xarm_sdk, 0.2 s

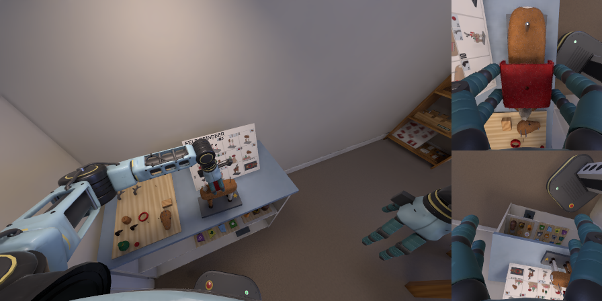R 302 -381 377, 0 1 -100, -71 71 1, 112, tips 19 -66 131, 19 66 131, -19 66 131, -19 -66 131. L 469 102 211, 7 -14 -99, -89 -45 0, 62, tips 19 39 132, 19 -39 132, -19 -38 131, -19 39 131. Base. Camera 132 10 799, 67 10 -73, 14 -99 0
right.set_servo_cartesian([302.3, -381.0, 377.0, 179.6, 0.3, -135.0])
right.set_gripper_position(850)
right.move_thumb(18.6, -65.9, 131.1)
right.move_index(18.6, 65.8, 131.2)
right.move_middle(-18.6, 65.8, 131.2)
right.move_ring(-18.6, -65.7, 131.2)
left.set_servo_cartesian([469.0, 102.2, 210.9, 179.9, -9.0, -63.2])
left.set_gripper_position(474)
left.move_thumb(18.6, 39.0, 131.6)
left.move_index(18.6, -39.5, 131.6)
left.move_middle(-18.6, -38.5, 131.3)
left.move_ring(-18.6, 39.4, 131.4)
base.move(0.0, 0.0, 0.0)

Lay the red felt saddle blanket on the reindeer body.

right.move_thumb(18.6, -65.8, 131.2)
right.move_index(18.6, 65.7, 131.2)
right.move_middle(-18.6, 65.7, 131.2)
left.set_servo_cartesian([470.0, 101.3, 207.3, 179.9, -8.9, -63.7])
left.set_gripper_position(467)
left.move_thumb(18.6, 38.4, 131.6)
left.move_index(18.6, -39.1, 131.6)
left.move_middle(-18.6, -37.0, 131.3)
left.move_ring(-18.6, 38.2, 131.4)
